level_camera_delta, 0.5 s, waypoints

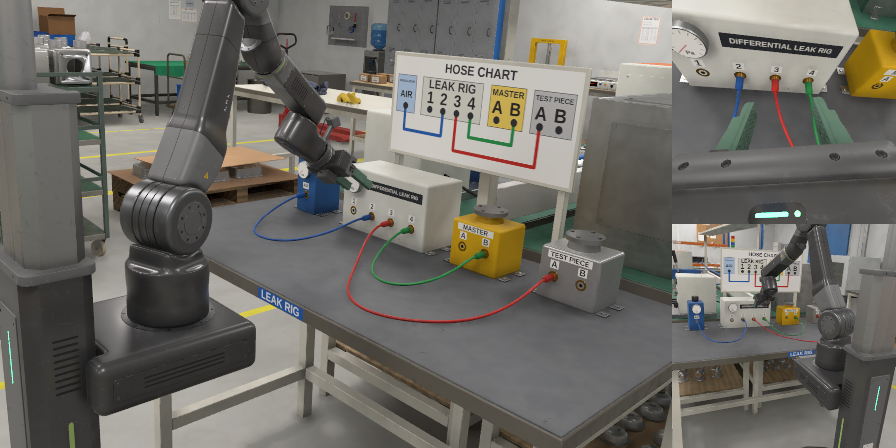R 70 376 1622, 66 58 47, 68 -22 -70, 60. Base. Camera 549, 1 28 96, 100 -5 0

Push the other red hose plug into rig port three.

done
